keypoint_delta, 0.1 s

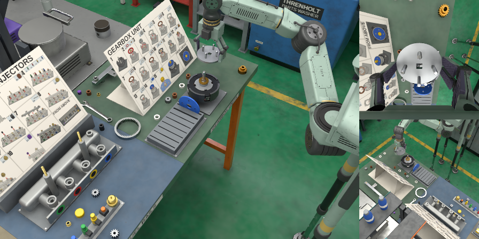R 107 967 1156, 0 100 1, 85 1 -53, 99. Base. Camera 1143, -1 77 64, 100 1 0

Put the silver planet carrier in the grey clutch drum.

R485496452509501494493501504
